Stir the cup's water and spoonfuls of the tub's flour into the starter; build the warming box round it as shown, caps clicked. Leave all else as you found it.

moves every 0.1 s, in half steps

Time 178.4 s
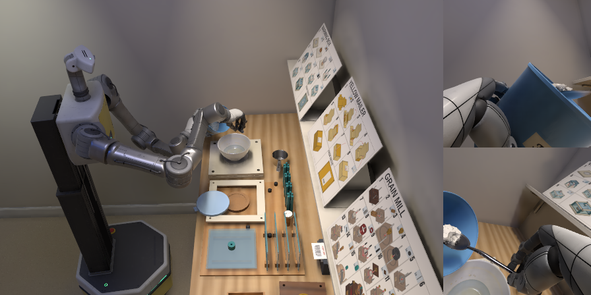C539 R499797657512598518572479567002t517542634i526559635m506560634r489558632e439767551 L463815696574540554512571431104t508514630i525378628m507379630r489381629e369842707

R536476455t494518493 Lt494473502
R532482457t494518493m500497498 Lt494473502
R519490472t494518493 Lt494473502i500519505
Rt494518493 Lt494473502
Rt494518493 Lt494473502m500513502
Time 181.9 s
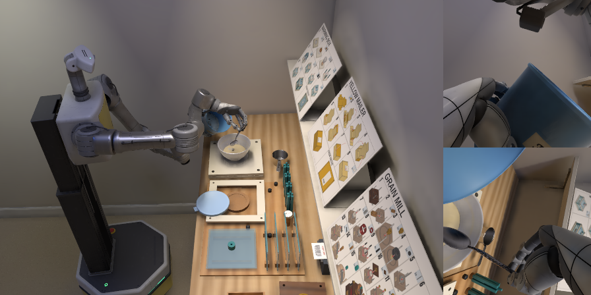C539 R503794652546555430580509560002t517542634i525560635m506560633r489558632e446753584 L463815696574541554512571431104t508514630i525378628m507379631r489382629e369842707

R511484479522484503500t494518493 Lt494473502
R513482475525482503500t494518493 Lt494473502
R512482473528480504500t494518493 Lt494473502
R513482475529480505500t494518493 Lt494473502
R510482480529484508500t494518493 Lt494473502
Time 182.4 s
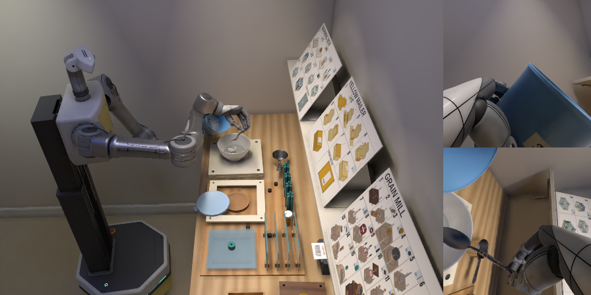C539 R507791647554569453569496573002t517542634i525560635m506560633r489558632e444754564 L463815696574540554512571431104t508514630i525378628m507379631r489382629e369842707

R504482489528490514500t494518493 Lt494473502
R499484498529496518500t494518493e491498466 Lt494473502
R495484504528500519500t494518493 Lt494473502
R494486505526500520500t494518493 Lt494473502
R495486504527500522500t494518493 Lt494473502
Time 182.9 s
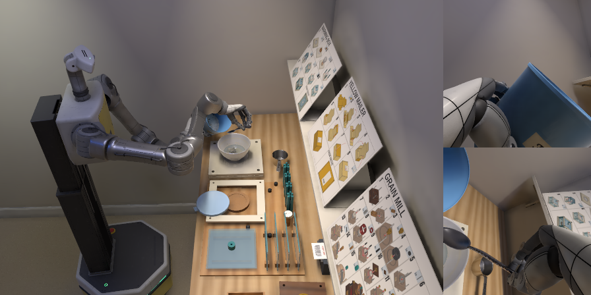C539 R508787647543588478566486574002t517542634i525560635m506560633r489558632e442754555 L463815696574540554512571431104t508514630i525378628m507379631r489382629e369842707

R495488504525500519500t494518493 Lt494473502
R495490504519500515500t494518493 Lt494473502
R496492501515500513500t494518493 Lt494473502
R496492501512500509500t494518493 Lt494473502
R496494501508500504500t494518493 Lt494473502
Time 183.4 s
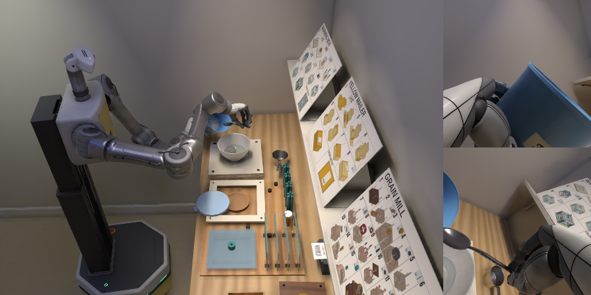C539 R507785648530595495568482571002t517542634i525560635m506560633r489558632e441755551 L463815696574540554512571431104t508514630i525378628m507379631r489382629e369842707

R497496502t494518493 Lt494473502m500514502
R498498501500500500500t494518493 Lt494473502
Rt494518493 Lt494473502
Rt494518493 Lt494473502
R489502509499500498500t494518493 Lt494473502
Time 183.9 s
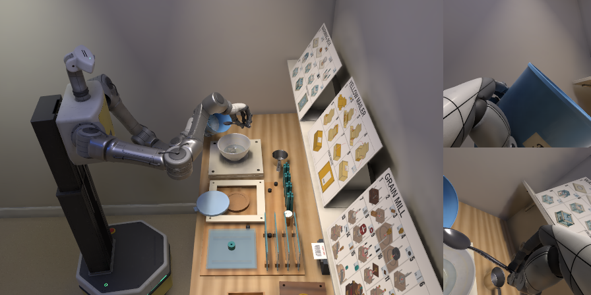C539 R507785648530595496568482571002t517542634i525560635m506560633r489558632e441756551 L463815696574540554512571431104t508514630i525378628m507379631r489382629e369842707

R476510518495502494500t494518493 Lt494473502
R462518532491502489500t494518493 Lt494473502
R450526544487502487500t494518493 Lt494473502
R444532551486502485500t494518493m500498500 Lt494473502
R442532553488502484500t494518493 Lt494473502
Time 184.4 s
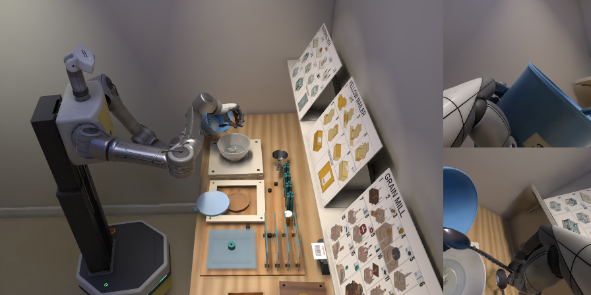C539 R497791657539591487568481571002t517542634i525560635m507560634r489558632e442760559 L463815696574540554512571431104t508514630i525378628m507379631r489382629e369842707

R448530548489502486500t494518493e509516554 Lt494473502r500509502
R457528539490500490500t494518493m500498499 Lt494473502
R468522530494500495500t494518493 Lt494473502
R476520524t494518493 Lt494473502r500510503
R479520522t494518493 Lt494473502
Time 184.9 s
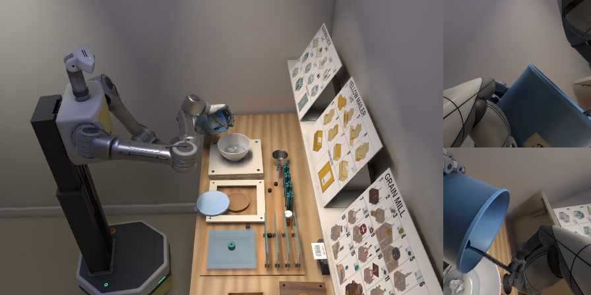C539 R488798666546587480567481572002t517542634i525560635m507560634r489558632e444765570 L463815696574540554512571431104t508514630i525378628m507379631r489382629e369842707

R480522520499500498500t494518493 Lt494473502
R480522520t494518493 Lt494473502r501508502
R479522522t494518493 Lt494473502
R480520520t494518493 Lt494473502
R481518518501500502500t494518493 Lt494473502r500508502
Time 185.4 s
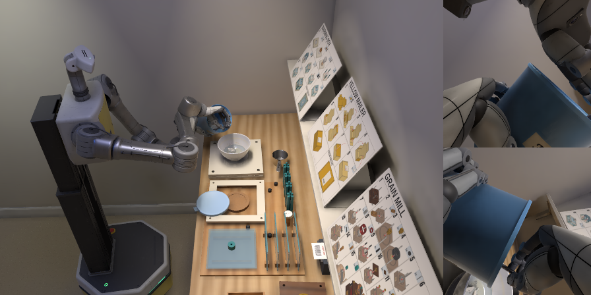C539 R483805673546586480567481572002t517542634i525560635m507560634r489558632e444769576 L463815696574541554512571431104t508514630i525378628m507379631r489382629e369842707

R485512514504500505500t494518493 Lt494473502
R492502506511500507500t494518493 Lt494473502
R496498501517500512500t494518493 Lt494473502
R498500497522500518500t494518493 Lt494473502
R499496496526500520500t494518493e494512466 Lt494473502
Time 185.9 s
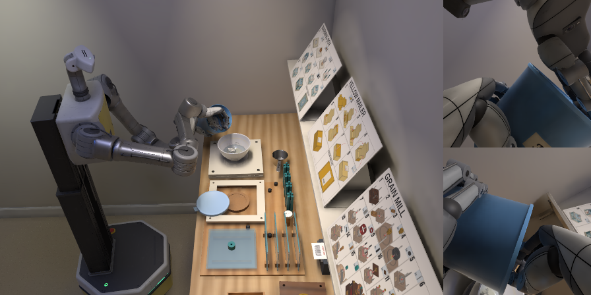C539 R481807675538592490569479570002t517542634i525560635m507560634r489558632e442774574 L463815696574541554512571431104t508514630i525378628m507379631r489382629e369842707

R499496496527500522500t494518493 Lt494473502
R502492493525498519500t494518493 Lt494473502
R509490488522500516500t494518493 Lt494473502
R515486483517500512500t494518493 Lt494473502
R522484476513500510500t494518493 Lt494473502
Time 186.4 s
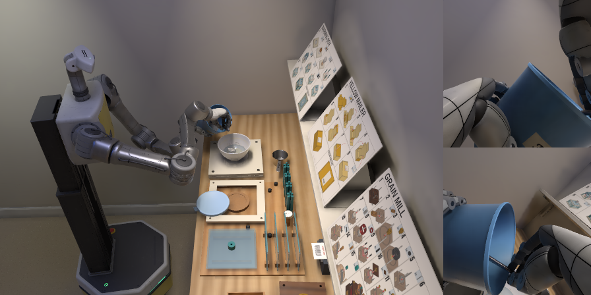C539 R482806674522597510572477565002t517542634i525560635m507560634r489558632e440777565 L463815696574540554512571431104t508514630i525378628m507379631r489382629e369842707

R525480470512500509500t494518493 Lt494473502
R527478469508500507500t494518493 Lt494473502
R530478467506500505500t494518493 Lt494473502
R535476460505500504500t494518493 Lt494473502
R540474456504500502500t494518493 Lt494473502
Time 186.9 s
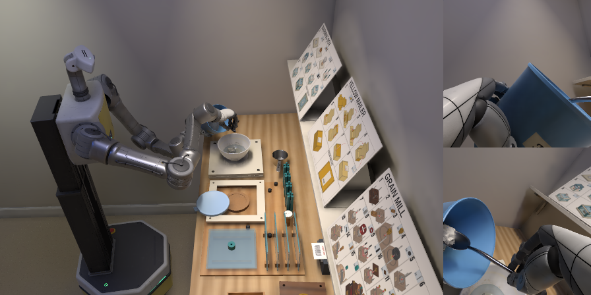C539 R491801665516597518574477563002t517542634i525560635m507560634r489558632e439774556 L463815696574540554512571431104t508514630i525378628m507379631r489382629e369842707

R538474458504500502500t494518493 Lt494473502i500517505
R538474458t494518493 Lt494473502
R538474455502502503500t494518493 Lt494473502
R535476457t494518493 Lt494473502
R538478458t494518493m500497499 Lt494473502
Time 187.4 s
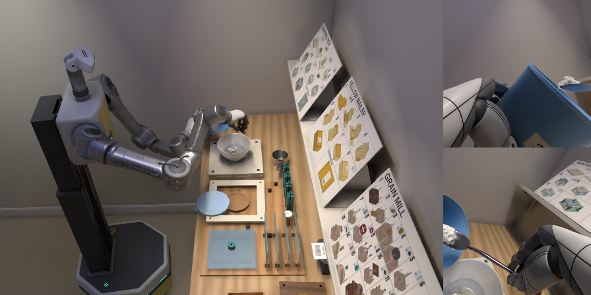C539 R502795653513597520575477562002t517542634i525560635m507560634r489558632e438768548 L463815696574540554512571431104t508514630i525378628m507379631r489382629e369842707

R530484467t494518493e496478482 Lt494473502
Rt494518493 Lt494473502
Rt494518493 Lt494473502
Rt494518493 Lt494473502
Rt494518493 Lt494473502
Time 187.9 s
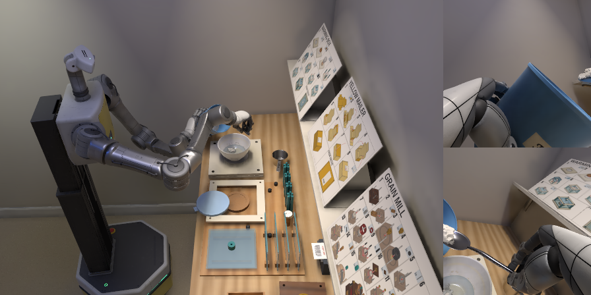C539 R506793649514597520574477562002t517542634i525560635m507560634r489558632e438765546 L463815696574540554512571431104t508514630i525378628m507379631r489382629e369842707

R497498500t494518493 Lt494473502
R500500497t494518493 Lt494473502
R512510483494500495500t494518493 Lt494473502
R521522468489500489500t494518493 Lt494473502
R525528463485500487500t494518493 Lt494473502
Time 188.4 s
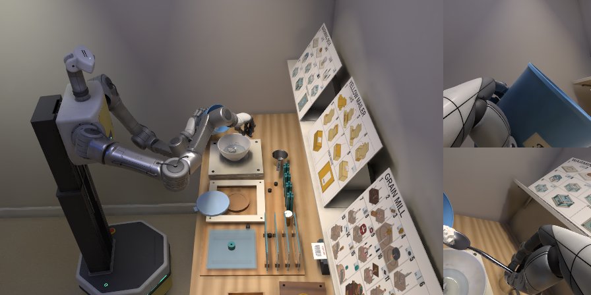C539 R509796645517597516574477563002t517542634i525560635m507560634r489558632e437765544 L463815696574540554512571431104t508514630i525378628m507379631r489382629e369842707

R521530468482500486500t494518493 Lt494473502
R509522485479500483500t494518493 Lt494473502
R495516504476500478500t494518493 Lt494473502
R489510511472500476500t494518493 Lt494473502
R487508515468500479500t494518493 Lt494473502r501509502
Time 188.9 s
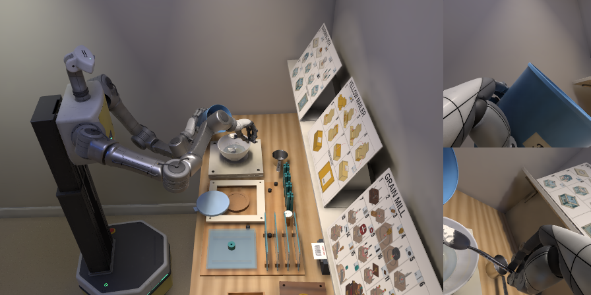C539 R512802640534594495570478568002t517542634i525560635m507560634r489558632e437767547 L463815696574540554512571431104t508514630i525378628m507379631r489382629e369842707

R485500519466504483500t494518493 Lt494473502
R483490521465506484500t494518493 Lt494473502
R482484522465508487500t494518493 Lt494473502
R483484524465510487500t494518493 Lt494473502r500510503
R483484524465510487500t494518493e520468571 Lt494473502i499517505
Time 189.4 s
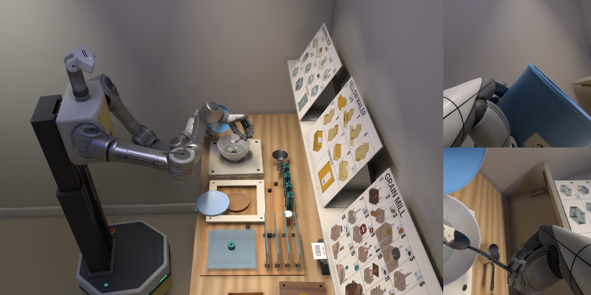C539 R509800644546581464571491569002t517542634i525560635m507560634r489558632e442763560 L463815696574540554512571431104t508514630i525378628m507379631r489382629e369842707

R481486525466510489500t494518493 Lt494473502
R476484528466512489500t494518493m499497498 Lt494473502r501508502
R475484530467514487500t494518493 Lt494473502
R478486527471514489500t494518493 Lt494473502
R482488522475510491500t494518493 Lt494473502
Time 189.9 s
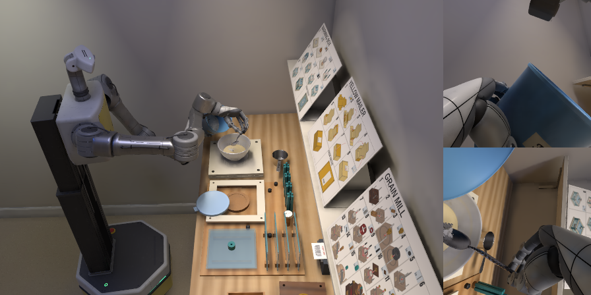C539 R504796650548561437579503562002t517542634i525560635m506560634r489558632e445757580 L463815696574540554512571431104t508514630i525378628m507379631r489381629e369842707

R485490517482508494500t494518493 Lt494473502
R490494510489506496500t494518493 Lt494473502
R494496505t494518493 Lt494473502
Rt494518493 Lt494473502i499517504
R499496493503496500500t494518493 Lt494473502
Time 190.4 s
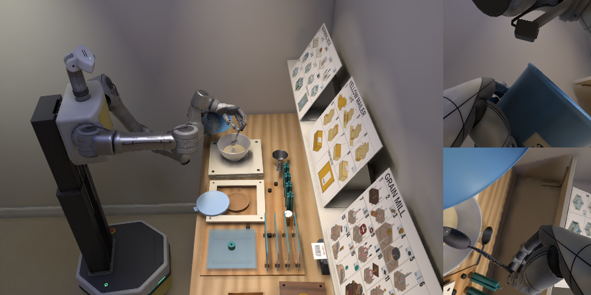C539 R502794653547553429581506558002t517542634i525560635m506560634r489558632e445756587 L463815696574541554512571431104t508514630i525378628m507379631r489381629e369842707

R503492488508492501500t494518493 Lt494473502
R506488485516488501500t494518493 Lt494473502
R508486481520486502500t494518493 Lt494473502
R512482476524484504500t494518493 Lt494473502r500508502
R512482473528482504500t494518493e494500424 Lt494473502
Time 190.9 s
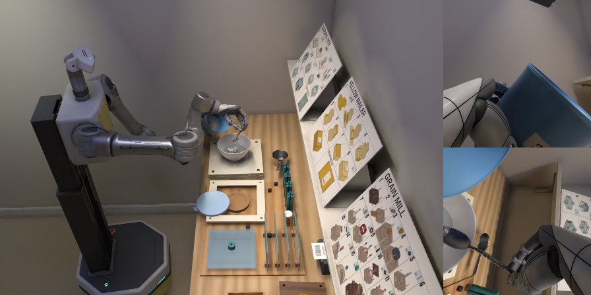C539 R505792649553563443574498567002t517542634i525560635m506560634r489558632e445756574 L463815696574541554512571431104t508514630i525378628m507379631r489382629e369842707

R515480473530480502500t494518493 Lt494473502
R513480475529482505500t494518493 Lt494473502
R506482485529488511500t494518493 Lt494473502
R501482494529492515500t494518493 Lt494473502
R498484501528496519500t494518493 Lt494473502
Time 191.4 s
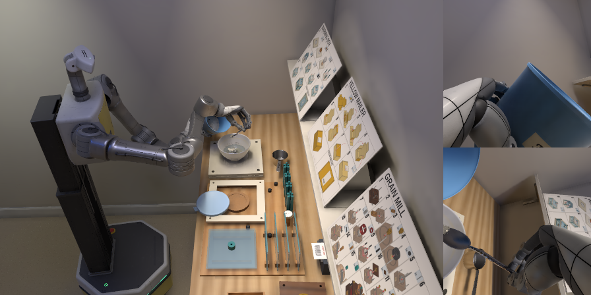C539 R508788646553579470565484574002t517542634i525560635m506560634r489558632e442757557 L463815696574540554512571431104t508514630i525378628m507379631r489382629e369842707

R495486504527500522500t494518493 Lt494473502
R494486505526500520500t494518493 Lt494473502
R495486504526500520500t494518493 Lt494473502
R495488504524500517500t494518493e497502490 Lt494473502
R494490502518500514500t494518493e497498490 Lt494473502
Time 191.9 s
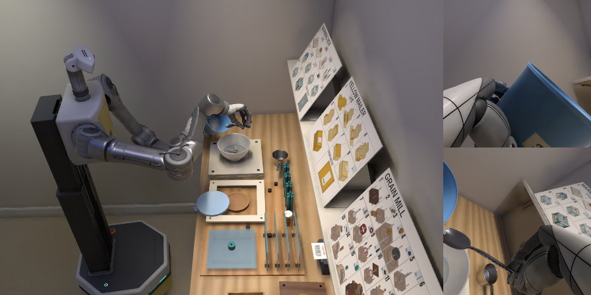C539 R507786648537592491569479570002t517542634i525560635m506560634r489558632e441758552 L463815696574540554512571431104t508514630i525378628m507379631r489382629e369842707

R496492501513500510500t494518493 Lt494473502
R497494502508500507500t494518493 Lt494473502
R497496502505500504500t494518493 Lt494473502
Rt494518493 Lt494473502
Rt494518493 Lt494473502
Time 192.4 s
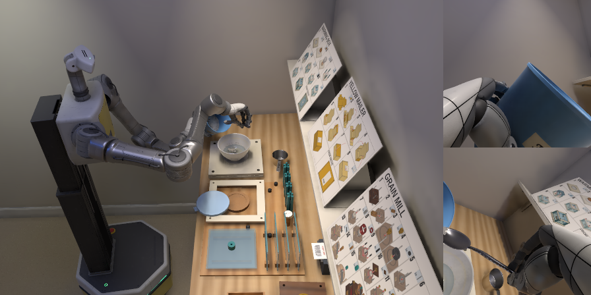C539 R506785648531595498570478568002t517542634i525560635m506560634r489558632e440758550 L463815696574540554512571431104t508514630i525378628m507379631r489382629e369842707

Rt494518493 Lt494473502
Rt494518493 Lt494473502
R495498504t494518493 Lt494473502
R487506515495500496500t494518493 Lt494473502
R478516530491500495500t494518493 Lt494473502
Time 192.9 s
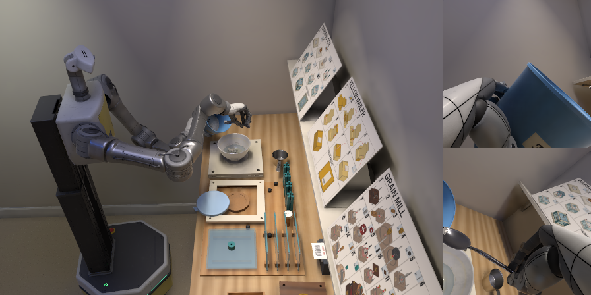C539 R505786649533595497570478568002t517542634i525560635m506560634r489558632e441758552 L463815696574540554512571431104t508514630i525378628m507379631r489382629e369842707

R468524547488500491500t494518493 Lt494473502
R461530561484500489500t494518493 Lt494473502
R459534565483500488500t494518493 Lt494473502
R459534562483500488500t494518493 Lt494473502
R464528551487500490500t494518493 Lt494473502
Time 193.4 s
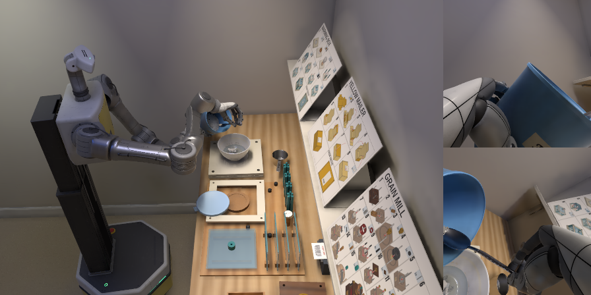C539 R497794664541590484568482571002t517542634i525560635m506560634r489558632e444762567 L463815696574541554512571431104t508514630i525378628m507379631r489382629e369842707

R471522541491500492500t494518493e504510548 Lt494473502
R476522528495500496500t494518493e503506536 Lt494473502
R479522522t494518493 Lt494473502
R479520522499500498500t494518493 Lt494473502
R480520520t494518493 Lt494473502
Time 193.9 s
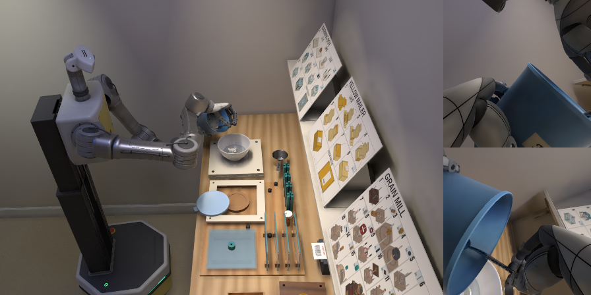C539 R491800672544587479567483572002t517542634i525560635m506560634r489558632e444765576 L463815696574540554512571431104t508514630i525378628m507379631r489382629e369842707

R479522522t494518493 Lt494473502
R480520520t494518493 Lt494473502
R482518519t494518493 Lt494473502
R484516515504500502500t494518493 Lt494473502i500517505
R487510510508500507500t494518493 Lt494473502
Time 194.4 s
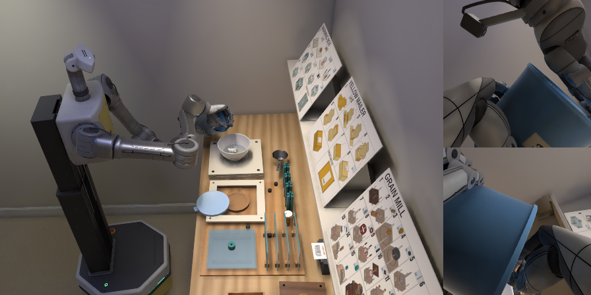C539 R487807678544587480567482572002t517542634i525560635m506560634r489558632e444770581 L463815696574541554512571431104t508514630i525378628m507379631r489382629e369842707

R492502503513498510500t494518493 Lt494473502
R497498500519500515500t494518493 Lt494473502
R499496498525500519500t494518493m501498499 Lt494473502
R499496496526500520500t494518493 Lt494473502
R502494493526500520500t494518493e494514466 Lt494473502
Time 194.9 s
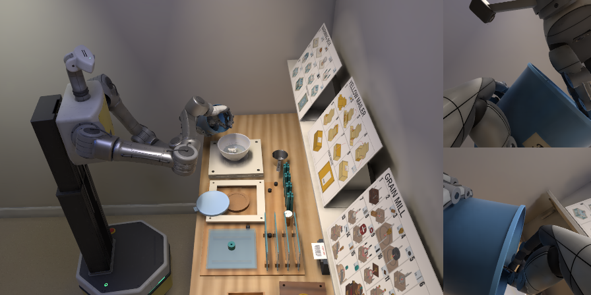C539 R486807679531595497570480568002t517542634i525560635m507560634r489558631e442775576 L463815696574541554512571431104t508514630i525378628m507379631r489381629e369842707

R504492489525500519500t494518493 Lt494473502
R508488481519500515500t494518493 Lt494473502
R513484475514500512500t494518493 Lt494473502
R517480469512500509500t494518493 Lt494473502
R519480465511500507500t494518493 Lt494473502
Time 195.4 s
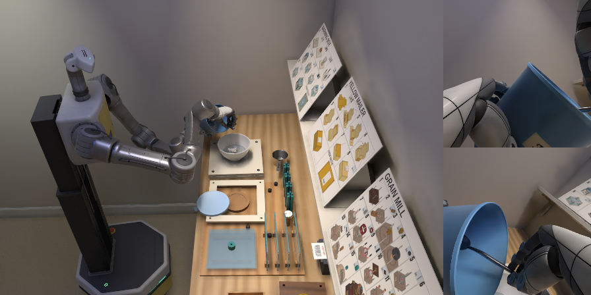C539 R488805675518598513573478565002t517542634i525560635m507560634r489558631e441776566 L463815696574540554512571431104t508514630i525378628m507379631r489381629e369842707

R523480462508500507500t494518493 Lt494473502
R528478458505500504500t494518493 Lt494473502
R530474454504500502500t494518493 Lt494473502
R530474451502500503500t494518493 Lt494473502
R530474451502500503500t494518493 Lt494473502
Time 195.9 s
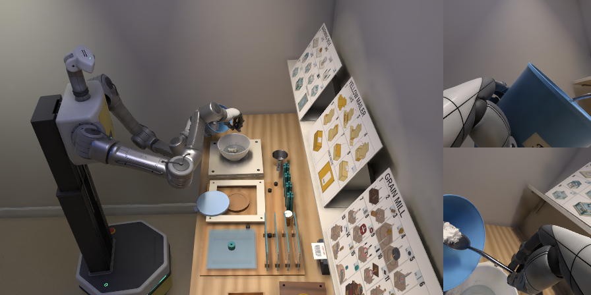C539 R496800664514597518574478564002t517542634i525560635m507560634r489558631e439772556 L463815696574540554512571431104t508514630i525378628m507379631r489381629e369842707

R532474453502500503500t494518493e497474470 Lt494473502
R532474453504500502500t494518493e497470470 Lt494473502
R532478453t494518493e494476469 Lt494473502
R530482454t494518493e496482478 Lt494473502i499517505
R516488472t494518493e497494490 Lt494473502
